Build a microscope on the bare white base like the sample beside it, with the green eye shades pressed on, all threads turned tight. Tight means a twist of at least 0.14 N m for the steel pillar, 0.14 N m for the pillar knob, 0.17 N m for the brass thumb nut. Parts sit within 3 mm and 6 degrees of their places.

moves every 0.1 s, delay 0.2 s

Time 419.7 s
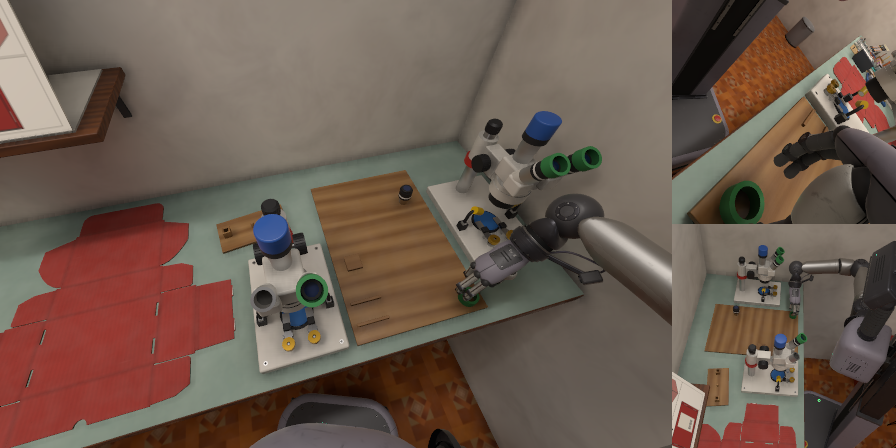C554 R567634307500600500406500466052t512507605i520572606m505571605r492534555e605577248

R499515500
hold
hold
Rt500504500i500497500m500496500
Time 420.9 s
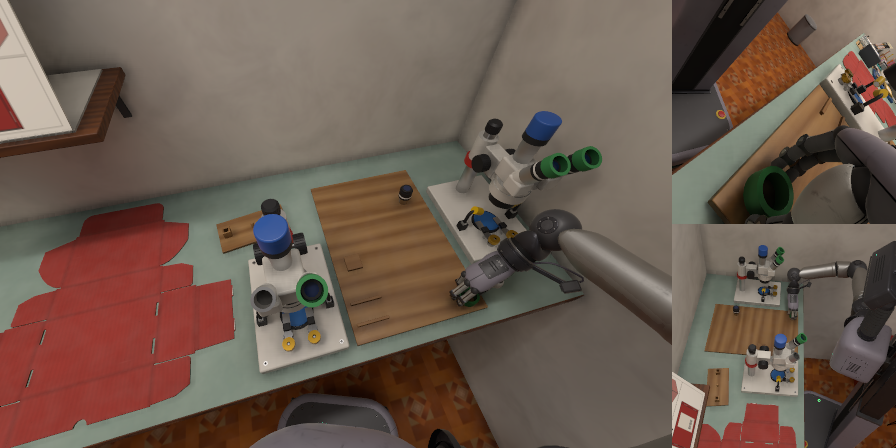C554 R566642307500600500406500466036t512515605i520564606m505563605r492534555e605579249

Rt501504499i500497499m500499499
Rt501513498i499495499m500497499r500500498
Rt502522495i499493498m499494498
Rt502522495i499491498m500492498r500500497
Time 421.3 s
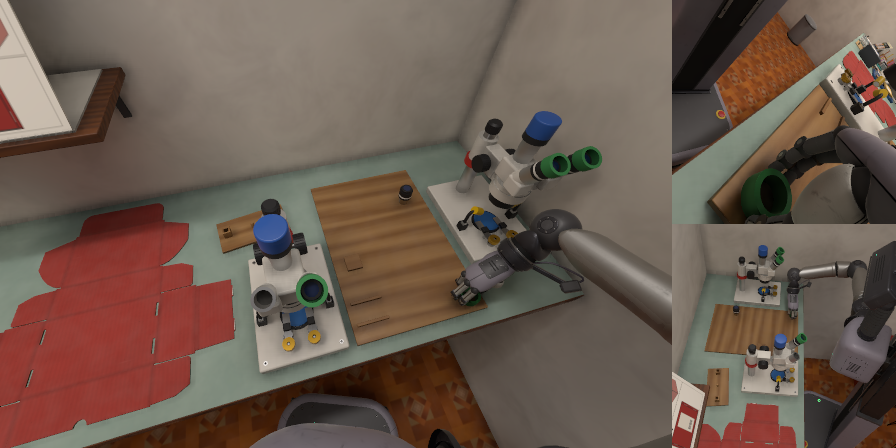C554 R566642307500600500406500466033t512514605i520560606m505560605r492534555e605579250

Ri499488497m500490497
Rr500500498
Ri498488497r500500498
Rr500500498
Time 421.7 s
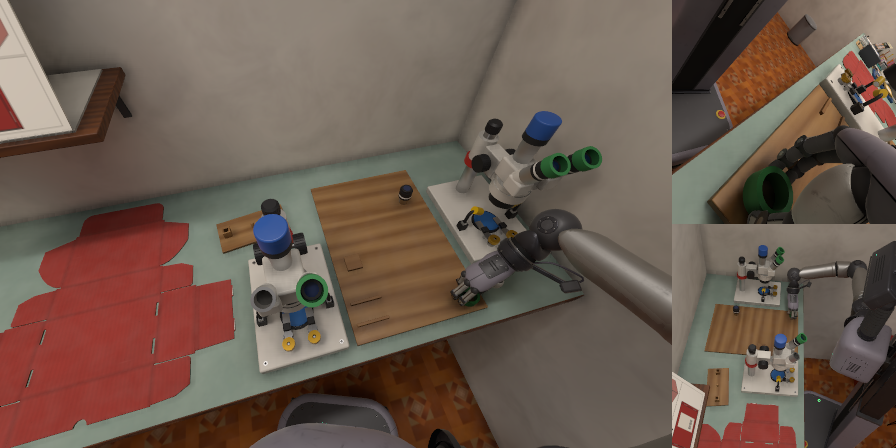C554 R566642307500600500406500466030t512517604i521561606m505560605r492534552e605579249

hold
Rr500501498
R499493500500501500500
R498483500500503500500
R491473502500507500500r500501498
